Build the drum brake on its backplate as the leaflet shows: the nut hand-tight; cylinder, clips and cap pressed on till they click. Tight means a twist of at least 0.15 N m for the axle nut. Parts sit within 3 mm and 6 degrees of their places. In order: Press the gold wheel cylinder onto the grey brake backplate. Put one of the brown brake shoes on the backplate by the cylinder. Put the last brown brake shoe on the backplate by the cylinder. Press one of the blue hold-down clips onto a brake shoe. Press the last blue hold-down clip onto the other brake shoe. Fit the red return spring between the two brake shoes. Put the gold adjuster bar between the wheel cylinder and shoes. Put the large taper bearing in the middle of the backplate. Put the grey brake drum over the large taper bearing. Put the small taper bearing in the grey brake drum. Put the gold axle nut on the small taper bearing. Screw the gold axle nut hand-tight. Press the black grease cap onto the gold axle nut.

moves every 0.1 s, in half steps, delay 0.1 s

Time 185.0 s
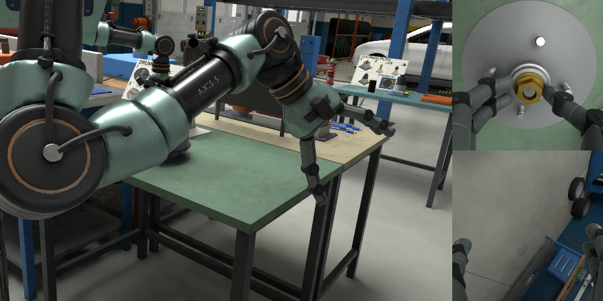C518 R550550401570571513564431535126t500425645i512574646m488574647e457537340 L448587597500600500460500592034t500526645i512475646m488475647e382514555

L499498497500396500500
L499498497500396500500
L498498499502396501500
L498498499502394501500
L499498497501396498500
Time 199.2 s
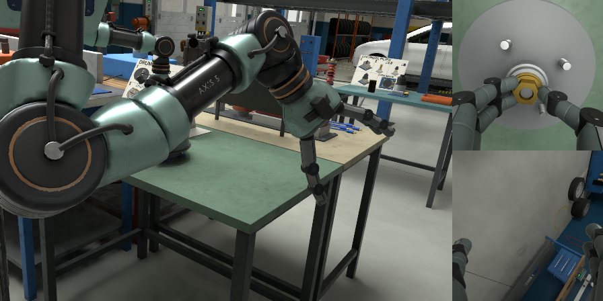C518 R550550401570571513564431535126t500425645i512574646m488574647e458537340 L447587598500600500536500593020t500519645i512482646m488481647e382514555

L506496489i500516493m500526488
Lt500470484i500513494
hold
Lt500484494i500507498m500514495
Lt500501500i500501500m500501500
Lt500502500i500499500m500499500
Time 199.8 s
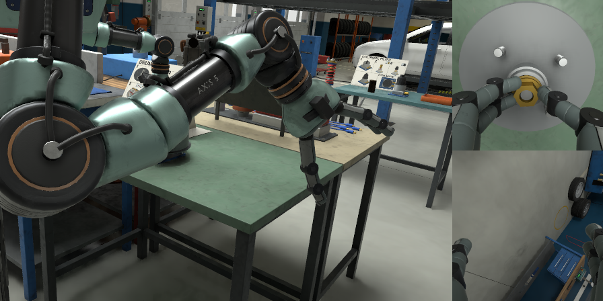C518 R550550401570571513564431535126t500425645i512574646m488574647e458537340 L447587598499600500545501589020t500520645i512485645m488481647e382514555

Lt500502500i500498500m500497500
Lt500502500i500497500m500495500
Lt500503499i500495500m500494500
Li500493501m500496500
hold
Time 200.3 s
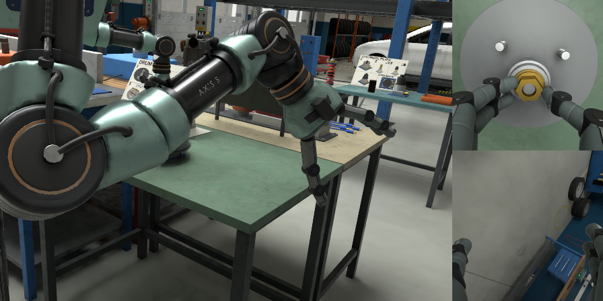C518 R550550401569571513564431535126t500425645i512574646m488574647e457537340 L448587597500600500546500589030t500525646i512480645m488476647e382514555

hold
hold
L499492497
L499480497
L499474497
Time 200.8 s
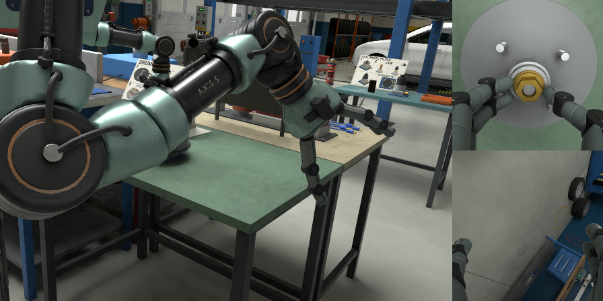C518 R550550401569571513564431535126t500425645i512574646m488574647e457537340 L448587597500600500546500589034t500526645i512476646m488475647e382514555

L496474499
L497482497
hold
L499496497
hold
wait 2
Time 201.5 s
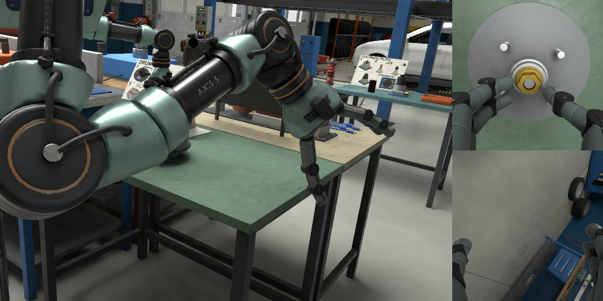C518 R550550401569571513564431535126t500425645i512574646m488574647e457537340 L448582597500600500546500589034t500526645i512476646m488475647e380510557

L499468497t500505501i500495501m500495500
L500440500t500513501i500486501m500487500
L496438511507488498500t500517500i500483500m500483499
L493454521511476498500t500513500m500487500
L492470527514468497500
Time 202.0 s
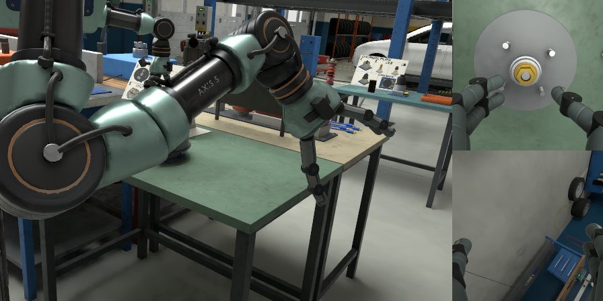C518 R550550401570571513564431535126t500425645i512574646m488574647e457537340 L447572599500600503540497591059t500539646i512463647m488462647e378501561

L491486531515466495500m500497500
L485498535517464495500
L482504538517464493500i500499500
L480512539518466492500
L475518540520468492500
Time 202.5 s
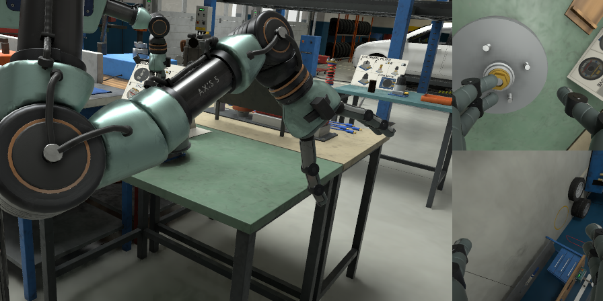C518 R550550401569571513564431535126t500425645i512574646m488574647e457537340 L444571609502598518509482598068t500543646i512458647m488458647e375490564

L473522539520466490500
L471522539519466490500
L470520536519466490500
L469520533519466488500
L468518531517468487500
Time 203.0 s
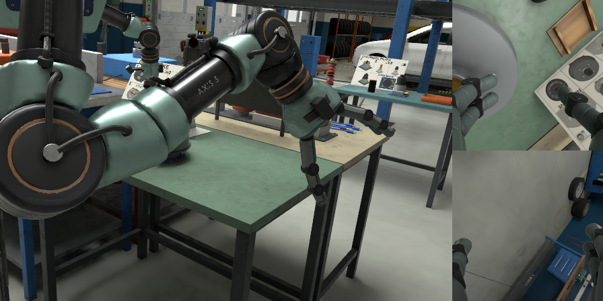C518 R550550401569571513564431535126t500425645i512574646m488574647e457537340 L437577620502594535477466591069t500543646i512458647m488458647e373489564

L465516528518468485500
L463516525518468485500
L462518523519468483500
L458520521517468481500
L453522519517470481500
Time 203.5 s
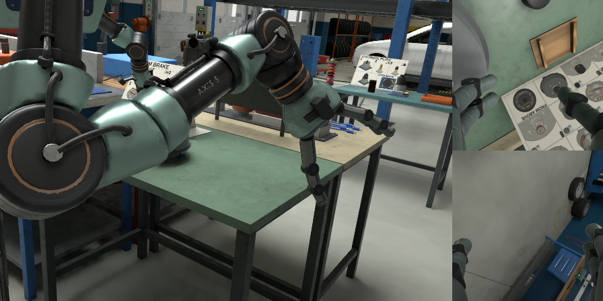C518 R550550401570571513564431535126t500425645i512574646m488574647e457537340 L428582628502586550447458574069t500543646i512458647m488458647e371487563

L447524517516470478500
L445524512514472478500
L444524508511472474500
L444524501510472472500
L446522498509474469500
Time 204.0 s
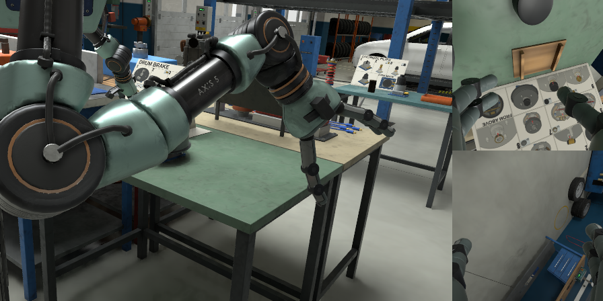C518 R550550401570571513564431535126t500425645i512574646m488574647e458537340 L414589632505579562422464552069t500543646i512458647m488458647e368487562

L450522493507476469500
L451522489503478469500
L450524486497478467500
L456536486489480471500
L464548487483484477500
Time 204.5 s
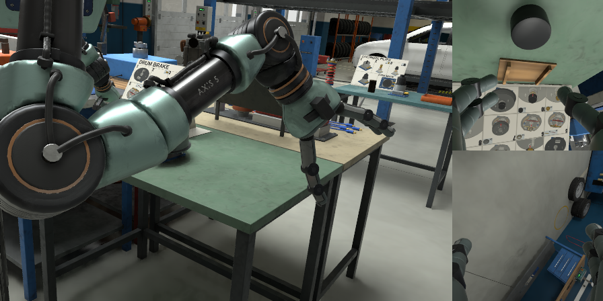C518 R550550401570571513564431535126t500425645i512574646m488574647e458537340 L401596630513575565406488533069t500543646i512458647m488458647e363487559

L480548491484490486500
L494538498485498495500
L501528498487500500500
L503512499
hold
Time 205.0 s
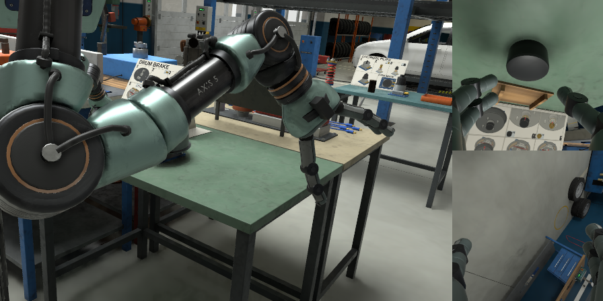C518 R550550401570571513564431535126t500425645i512574646m488574647e458537340 L398607629516582555404500528069t500543646i512458647m488458647e360500551

L499498497500500500500
hold
hold
L498510499
L500526500
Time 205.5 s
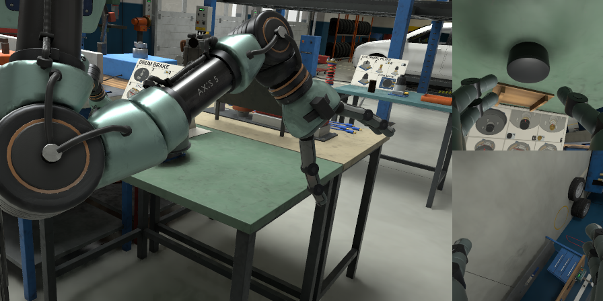C518 R550550401570571513564431535126t500425645i512574646m488574647e458537340 L398608629516582555404500528069t500543646i512458647m488458647e360501551

L501534498
L501532498
L498528499
L499522497
L499512497
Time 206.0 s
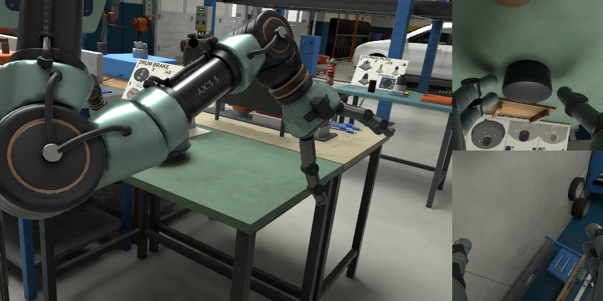C518 R550550401569571513564431535126t500425645i512574646m488574647e458537340 L398616629516582555404500528069t500543646i512458647m488458647e363512546

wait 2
L501498498
Lt500496500i500504500m500504500
Lt500495500i500505500m500505500
Lm500505500
Lt500495500i500505500m500505500
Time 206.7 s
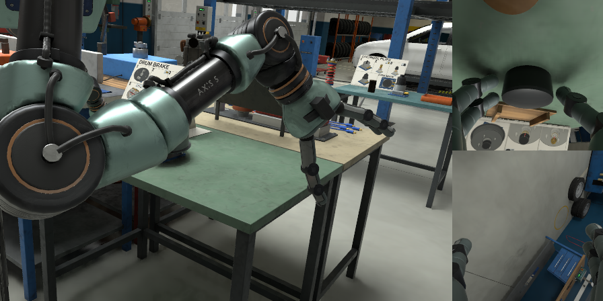C518 R550550401570571513564431535126t500425645i512574646m488574647e457537340 L398617629516582555404500528066t500542646i512459647m488459647e364514545

Lt500495500i500505500m500505500
Lt500495500i500505500m500505500
Lt500495500i500505500m500505500
Lt500500499i500505500m500500499
Lt500488497i500508498m500509498
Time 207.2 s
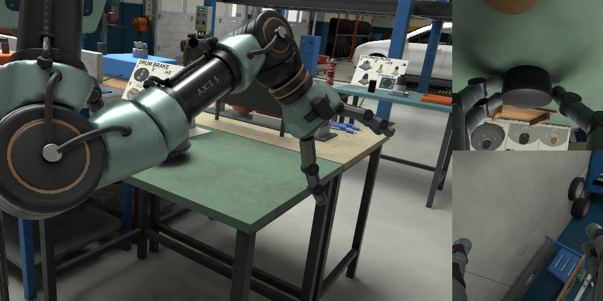C518 R550550401570571513564431535126t500425645i512574646m488574647e457537340 L398617629516582555404500528054t500536646i512465647m488465647e364514545

Lt500475493i500517496m500518496
Lt500465488i500524494m500526494
Li500524494
Li500526493m500526493
hold
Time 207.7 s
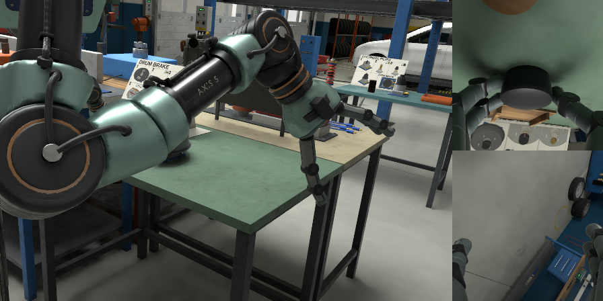C518 R550550401570571513564431535126t500425645i512574646m488574647e457537340 L398617629516582555404500528050t500533645i512466646m488466646e364514545

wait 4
L500498500
hold
L501498498
hold
L499494497
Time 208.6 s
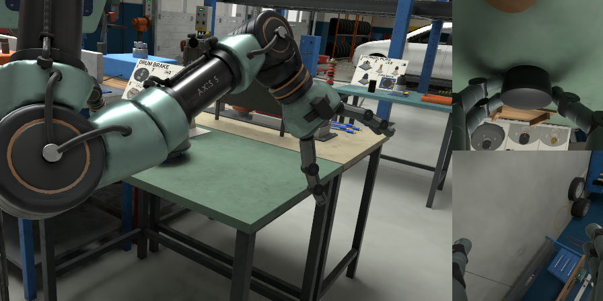C518 R550550401570571513564431535126t500425645i512574646m488574647e457537340 L398617629516582555404500528050t500533645i512466646m488467646e364514545

L500470500
L511444500
L537430498499496504500
L563426495497492508500
L580426490497490508500
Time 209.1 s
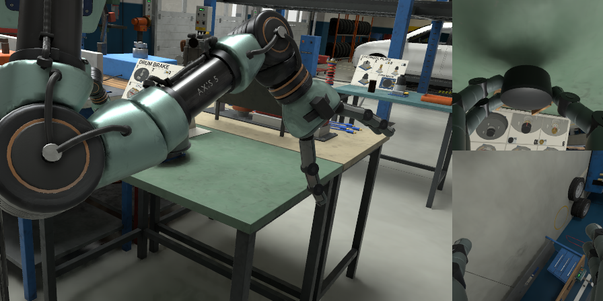C518 R550550401570571513564431535126t500425645i512574646m488574647e457537340 L400610629516582555404500528050t500533645i512466646m488467646e361504550

L584430483500490506500
L580432478500492506500
L578432473501492504500
L576432466501492503500
L574434459502492501500
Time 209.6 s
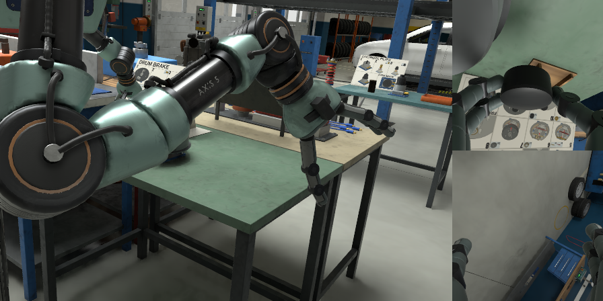C518 R550550401569571513564431535126t500425645i512574646m488574647e457537340 L423590625505583555402494519050t500533645i512466646m488467646e367491560

L569438448500494500500
L567444437499494497500
L560456426499494496500
L552476419498494493500
L538502422496496492500
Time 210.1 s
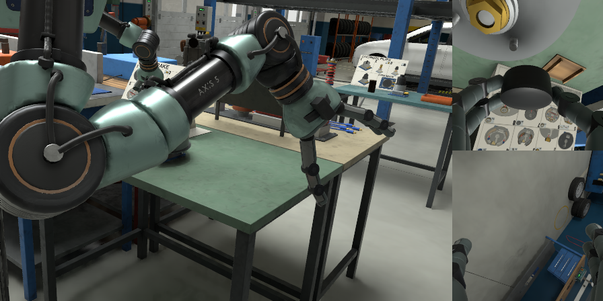C518 R550550401569571513564431535126t500425645i512574646m488574647e457537340 L440576613502583555401494513050t500533645i512466646m488467646e370491562

L524522432497498490500
L512532455
L504530478
L501518492
hold
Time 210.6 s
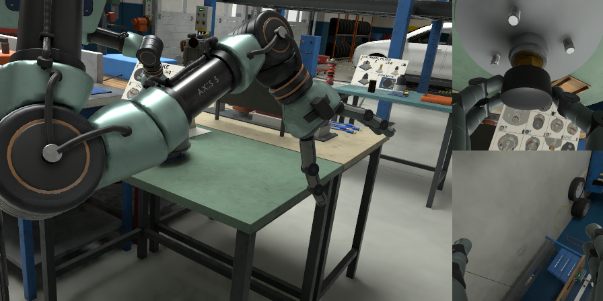C518 R550550401569571513564431535126t500425645i512574646m488574647e458537340 L447580597506584554401500510050t500533645i512466646m488467646e369511551

hold
L498498499
L498500499
L496506499498498499500
L496512499496498499500
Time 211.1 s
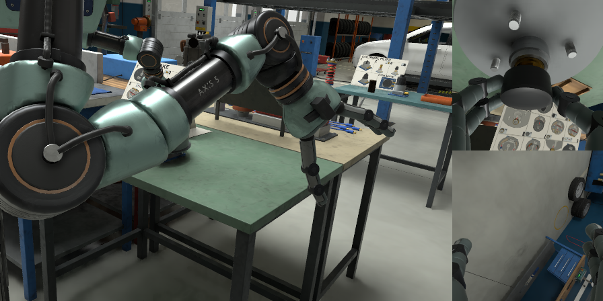C518 R550550401569571513564431535126t500425645i512574646m488574647e457537340 L448582597506584554401500510050t500533645i512466646m488467646e369512550

L496518499
L498520499498500499500
L499520497
L499520497
hold
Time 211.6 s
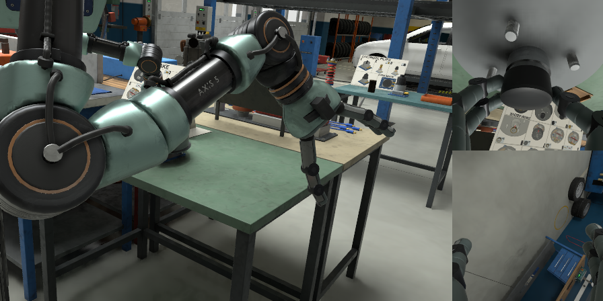C518 R550550401569571513564431535126t500425645i512574646m488574647e457537340 L447587597506585552400501510050t500533645i512466646m488467646e369517547

hold
hold
L499506497
L499512497
L499518497
L499522497
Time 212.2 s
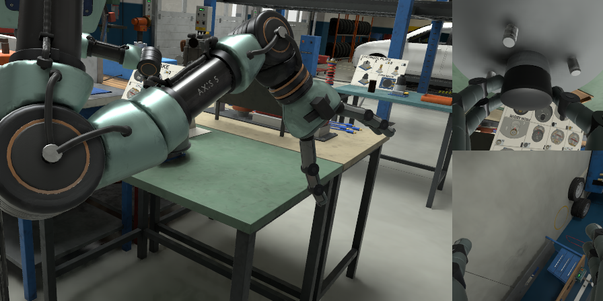C518 R550550401570571513564431535126t500425645i512574646m488574647e457537340 L447588596506585552400501510049t500533645i512466646m488467646e370519545

L499522497
hold
hold
L498512499
L498504499
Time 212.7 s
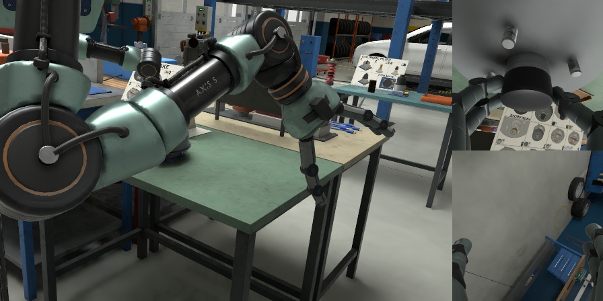C518 R550550400570571513564431535126t500425645i512574646m488574647e457537340 L447589596506584553400501510049t500533645i512467646m488467646e370520544

L500498500
L501492498
hold
L501492498
hold
